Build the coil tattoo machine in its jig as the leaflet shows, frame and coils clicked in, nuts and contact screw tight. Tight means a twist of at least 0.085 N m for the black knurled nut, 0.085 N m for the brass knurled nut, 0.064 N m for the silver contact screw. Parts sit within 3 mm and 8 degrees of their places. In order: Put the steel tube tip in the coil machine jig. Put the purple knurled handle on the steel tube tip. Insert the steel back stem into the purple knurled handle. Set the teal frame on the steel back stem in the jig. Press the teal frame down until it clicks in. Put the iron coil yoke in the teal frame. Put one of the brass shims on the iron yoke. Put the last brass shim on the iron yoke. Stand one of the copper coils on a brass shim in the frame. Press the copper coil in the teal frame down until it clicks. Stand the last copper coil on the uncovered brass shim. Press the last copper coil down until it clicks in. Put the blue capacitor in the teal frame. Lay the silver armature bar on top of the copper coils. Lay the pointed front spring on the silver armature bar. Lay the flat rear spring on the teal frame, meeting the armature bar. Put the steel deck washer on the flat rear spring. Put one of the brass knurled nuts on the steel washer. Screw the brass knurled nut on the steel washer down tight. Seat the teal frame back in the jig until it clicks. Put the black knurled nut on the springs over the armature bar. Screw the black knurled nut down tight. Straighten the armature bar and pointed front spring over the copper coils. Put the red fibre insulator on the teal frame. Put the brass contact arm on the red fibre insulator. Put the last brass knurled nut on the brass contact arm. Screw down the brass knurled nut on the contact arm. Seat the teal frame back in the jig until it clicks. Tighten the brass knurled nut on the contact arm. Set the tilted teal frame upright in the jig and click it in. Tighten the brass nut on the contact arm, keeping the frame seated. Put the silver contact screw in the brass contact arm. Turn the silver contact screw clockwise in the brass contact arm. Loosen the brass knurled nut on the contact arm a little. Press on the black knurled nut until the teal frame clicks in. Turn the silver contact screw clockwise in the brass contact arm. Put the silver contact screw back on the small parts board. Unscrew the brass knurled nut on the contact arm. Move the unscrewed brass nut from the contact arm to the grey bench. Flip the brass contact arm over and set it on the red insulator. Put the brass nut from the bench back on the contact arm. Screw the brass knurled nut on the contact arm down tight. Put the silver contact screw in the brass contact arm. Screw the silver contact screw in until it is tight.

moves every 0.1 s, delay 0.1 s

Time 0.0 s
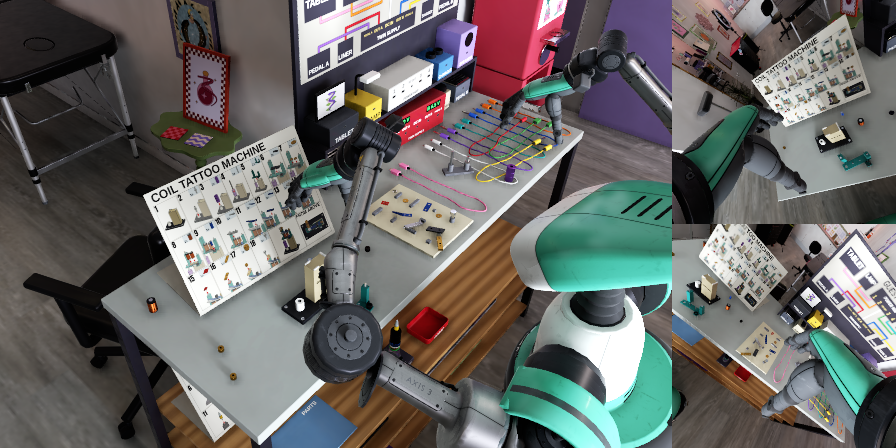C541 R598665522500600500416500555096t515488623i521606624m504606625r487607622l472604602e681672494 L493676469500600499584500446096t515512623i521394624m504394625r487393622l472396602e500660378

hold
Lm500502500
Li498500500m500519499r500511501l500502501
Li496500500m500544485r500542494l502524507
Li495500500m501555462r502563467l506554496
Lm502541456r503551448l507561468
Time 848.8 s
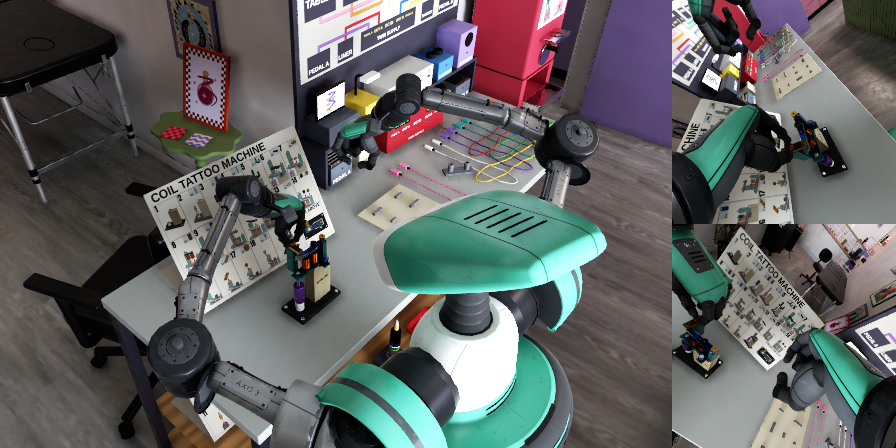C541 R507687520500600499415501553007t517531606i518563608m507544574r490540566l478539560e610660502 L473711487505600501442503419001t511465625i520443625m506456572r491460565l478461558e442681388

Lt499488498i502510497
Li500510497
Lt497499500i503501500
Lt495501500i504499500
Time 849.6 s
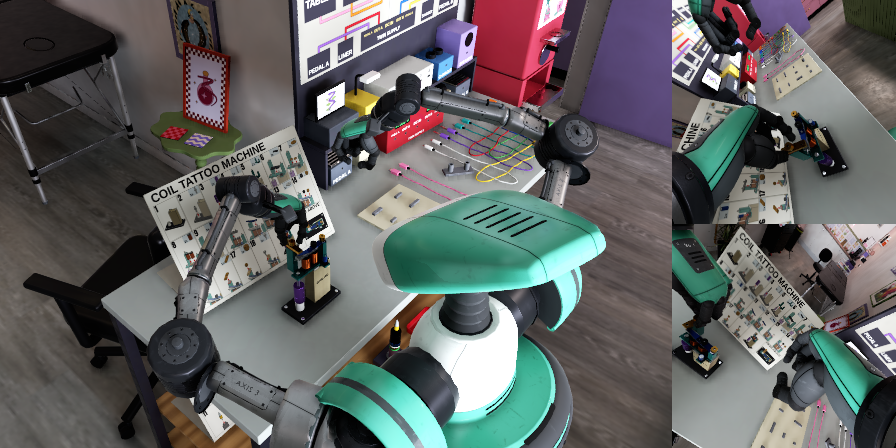C541 R507687520500600499415501553007t517531606i518563608m507544574r490540566l478539560e610661502 L473711487505600501442503419001t504465625i527442625m506456572r491460565l478461558e442681388

Lt511505500i490496500
Lt507499499i494501499
Lt503493498i498507498
Lt501489498i500511498
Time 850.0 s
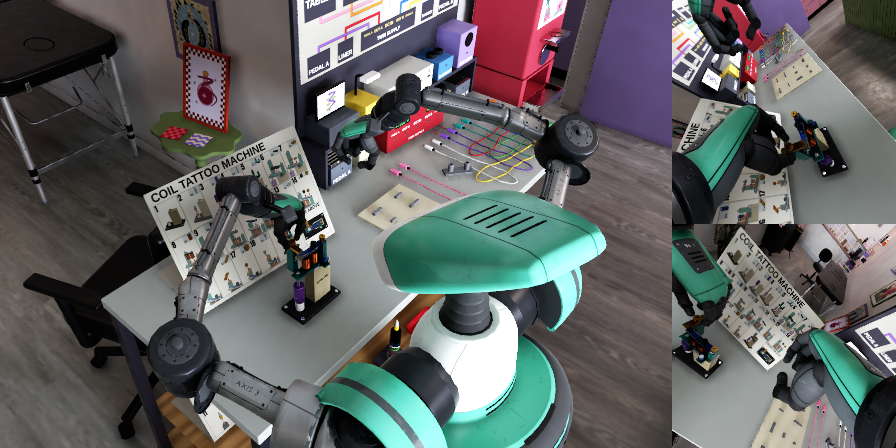C541 R507687520500600499415501553007t517531606i518563608m507544574r490540566l478539560e610660502 L473711487505600501442503419007t516469624i516438625m506456572r491460565l478461558e442681388

Lt499490498i501510498
hold
Lt498491498i502509498
Li503509497
Lt498490498i504509497
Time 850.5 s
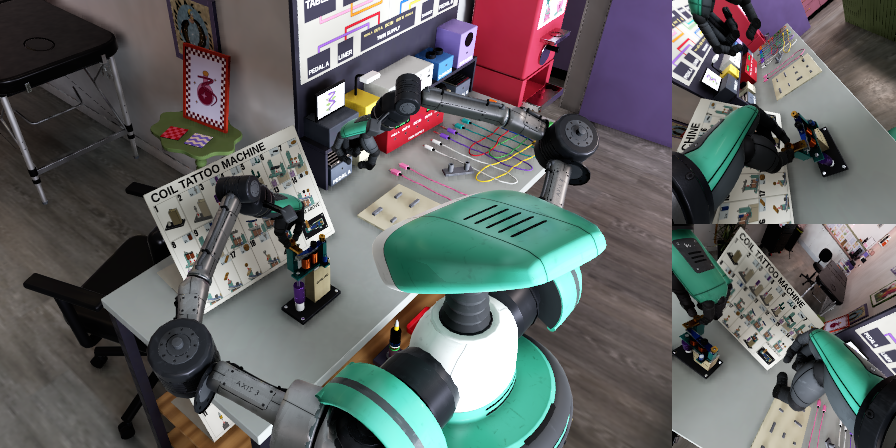C541 R507687520500600499415501553007t517531606i518563608m507544574r490540566l478539560e610660502 L473711487505600501442503419002t514466624i516442625m506456572r491460565l478461558e442681388

Lt498489498i504510497
Lt497489497i503510497
Lt499488497i502510497
Lt500489498i501510497
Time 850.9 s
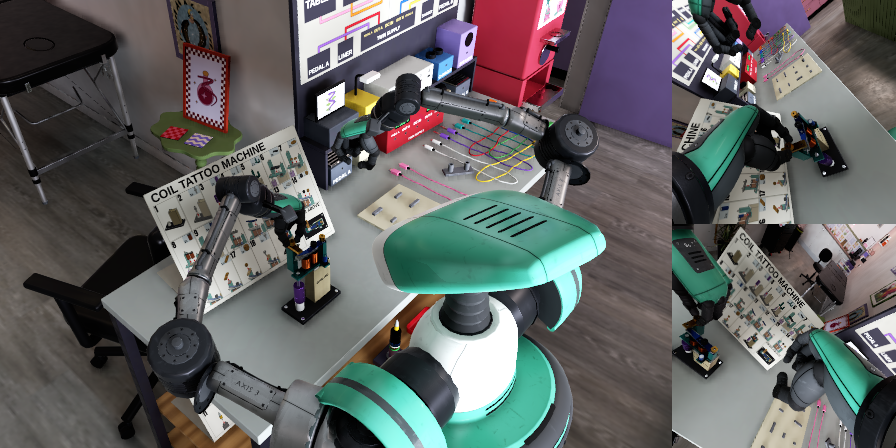C541 R507687520500600499415501553007t517531606i518563608m507544574r490540566l478539560e610660502 L473711487505600501442503419000t509464624i522443625m506456572r491460565l478461558e442681388

Lt497497500i502502500
Lt495500500i503500500
Lt495502500i504498500
Lt498503500i502497500
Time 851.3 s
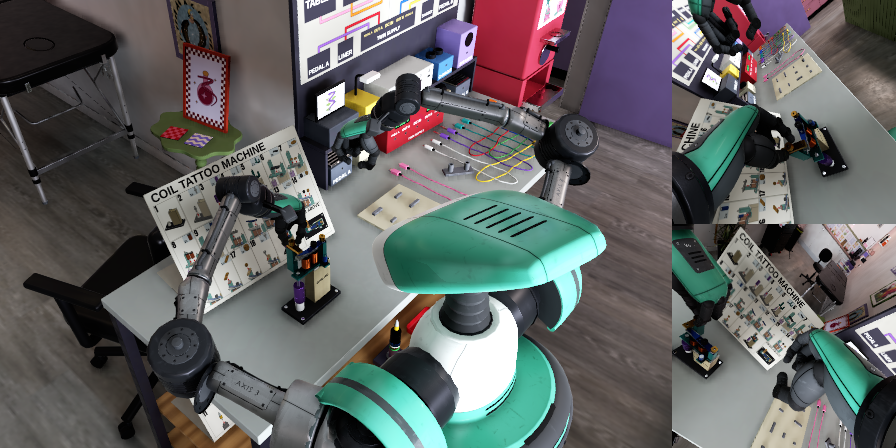C541 R507687520500600499415501553007t517531606i518563608m507544574r490540566l478539560e610660502 L473711487505600501442503419000t504463624i526444625m506456572r491460565l478461558e442681388

Lt504506500i497494500
Lt509506500i491494500
Lt512505500i489495500
Lt509501499i492499499
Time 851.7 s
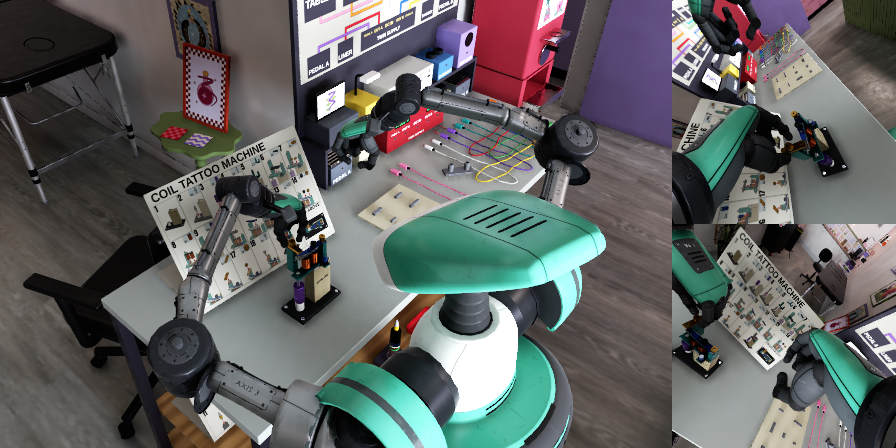C541 R507687520500600499415501553007t517531606i518563608m507544574r490540566l478539560e610660502 L473711487505600501442503419007t510469625i521438625m506456572r491460565l478461558e442681388

Lt505496499i497505499
Lt502491498i500510498
Lt501489498i501511498
Lt498491498i501509498
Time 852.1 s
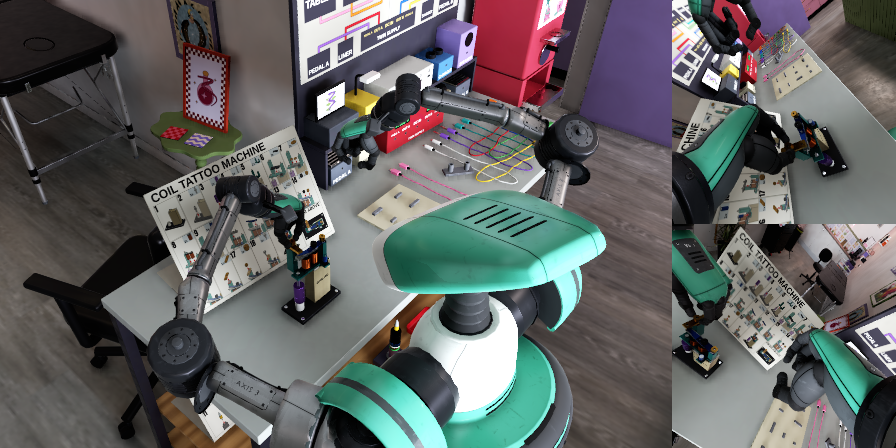C541 R507687520500600499415501553007t517531606i518563608m507544574r490540566l478539560e610660502 L473711487505600501442503419003t516467624i516441625m506456572r491460565l478461558e442681388

hold
Lt498491498i503509497
Lt498490498
Lt498489498i504510497
Lt497489497i503510497
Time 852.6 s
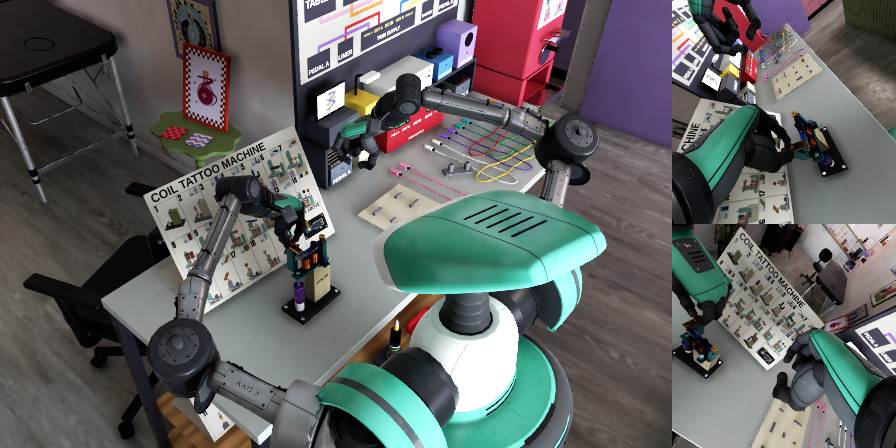C541 R507687520500600499415501553007t517531606i518563608m507544574r490540566l478539560e610660502 L473711487505600501442503419002t513466624i518442625m506456572r491460565l478461558e442681388

Lt498489497i503510497
Lt499489498i501510497
Lt500489498i500510497
Lt496498500i503501500
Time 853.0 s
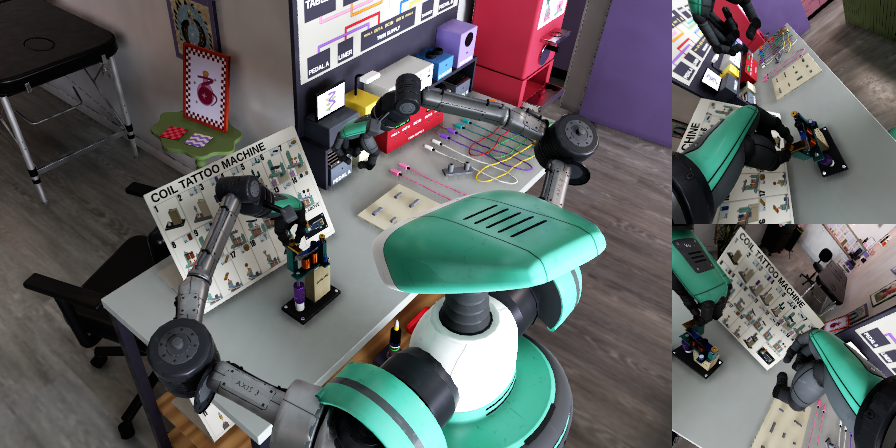C541 R507687520500600499415501553007t517531606i518563608m507544574r490540566l478539560e610660502 L473711487505600501442503419000t508463625i524444625m506456572r491460565l478461558e442681388

Lt494501500i505499500
Lt496502500i504498500
Lt500505500i499495500
Lt507506500i493494500
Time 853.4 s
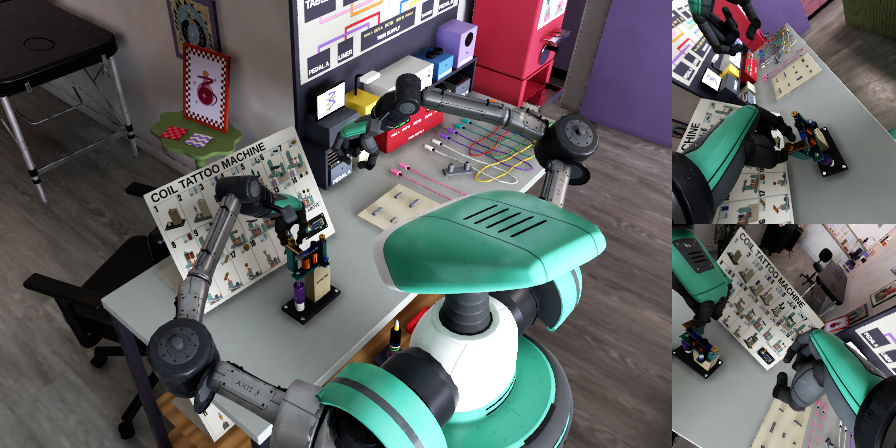C541 R507687520500600499415501553007t517531606i518563608m507544574r490540566l478539560e610660502 L473711487505600501442503419000t503464625i528443625m506456572r491460565l478461558e442681388

Lt512506500i489494500
Lt511503500i490498500
Lt507498499i495502499
Lt503492498i499508498
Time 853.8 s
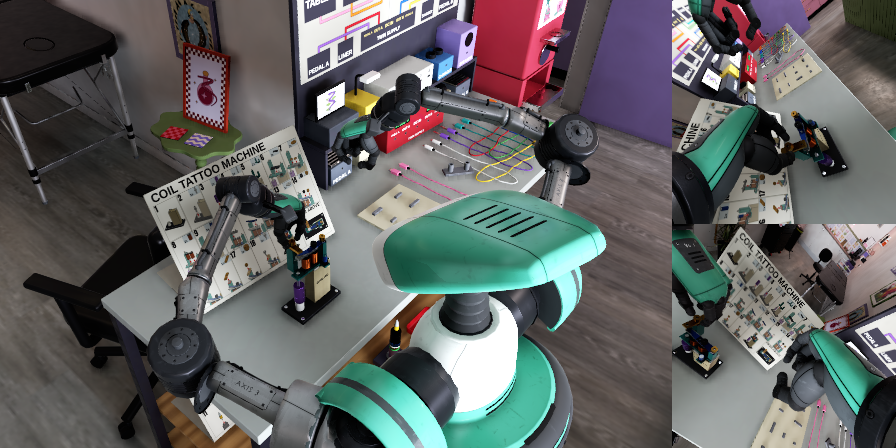C541 R507687520500600499415501553007t517531606i518563608m507544574r490540566l478539560e610660502 L473711487505600501442503419008t515470625i516437625m506456572r491460565l478461558e442681388

Lt501489498i501511498
Lt498491498i501510498
Lt498491498
Li502509497
Lt498491497i503509497
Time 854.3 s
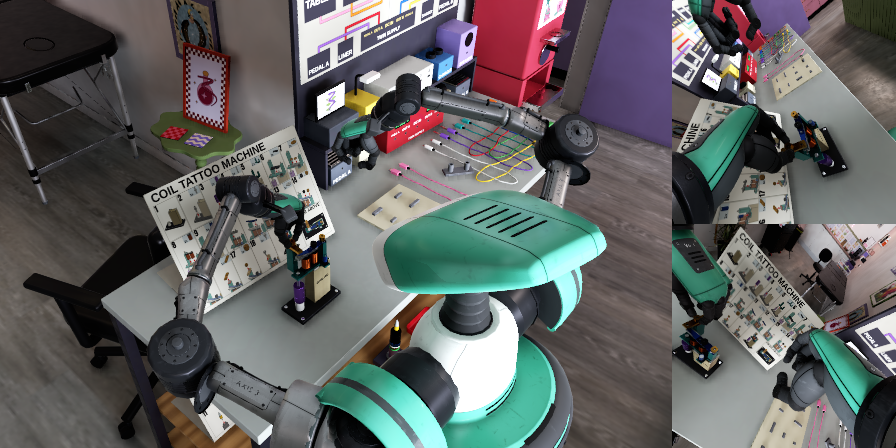C541 R507687520500600499415501553007t517531606i518563608m507544574r490540566l478539560e610660502 L473711487505600501442503419002t515466624i516442625m506456572r491460565l478461558e442681388

Lt497490497i504509497
Lt497489498i504509497
Lt497489498i503510497
Lt498488498i502510497
